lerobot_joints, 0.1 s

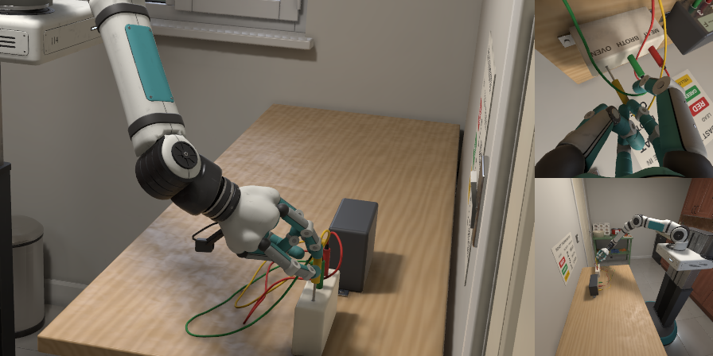R joints 44 75 63 76 56 -129, 709 -343 157, 72 42 -55, 47 29 83, 18, tips 0 28 100, 33 -11 147, 8 9 148, -6 9 148, -33 -11 147. Torso joints 912. Camera 905 -1525 658, -21 93 -31, 97 24 6
{"j1.pos": 43.8, "j2.pos": 75.3, "j3.pos": 62.8, "j4.pos": 75.8, "j5.pos": 55.8, "j6.pos": -129.5, "grip.pos": 11, "thumb_x.pos": 0.0, "thumb_y.pos": 28.4, "thumb_z.pos": 100.2, "index_x.pos": 33.0, "index_y.pos": -11.0, "index_z.pos": 146.6, "middle_x.pos": 7.8, "middle_y.pos": 9.1, "middle_z.pos": 148.0, "ring_x.pos": -6.3, "ring_y.pos": 8.9, "ring_z.pos": 147.8, "little_x.pos": -32.7, "little_y.pos": -10.7, "little_z.pos": 147.0, "t1.pos": 912.5}

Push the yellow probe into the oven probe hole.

{"j1.pos": 43.4, "j2.pos": 76.1, "j3.pos": 62.4, "j4.pos": 75.6, "j5.pos": 55.2, "j6.pos": -129.3, "grip.pos": 3, "thumb_x.pos": 0.0, "thumb_y.pos": 28.4, "thumb_z.pos": 100.1, "index_x.pos": 33.0, "index_y.pos": -10.1, "index_z.pos": 146.4, "middle_x.pos": -2.2, "middle_y.pos": 4.1, "middle_z.pos": 145.0, "ring_x.pos": -1.3, "ring_y.pos": 4.9, "ring_z.pos": 144.8, "little_x.pos": -32.8, "little_y.pos": -10.8, "little_z.pos": 146.9, "t1.pos": 911.7}
